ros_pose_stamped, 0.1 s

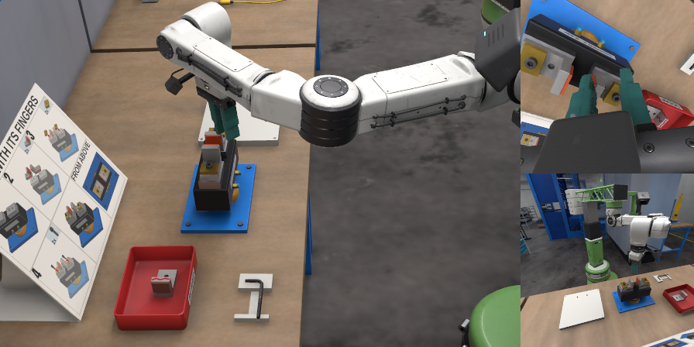R 796 -271 198, -4 11 -99, -26 96 12, 28. Base. Camera 1137 988 1117, -24 -75 -62, -93 36 -8
pose: {position: {x: 0.7960, y: -0.2711, z: 0.1985}, orientation: {x: 0.132, y: -0.990, z: -0.057, w: 0.011}}
gripper: {position: 0.0276}
base: {forward: 0.0000, left: 0.0000, turn_left: 0.000}

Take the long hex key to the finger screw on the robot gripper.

pose: {position: {x: 0.7964, y: -0.2377, z: 0.1895}, orientation: {x: 0.363, y: -0.928, z: -0.078, w: 0.033}}
base: {forward: 0.0000, left: 0.0002, turn_left: 0.000}
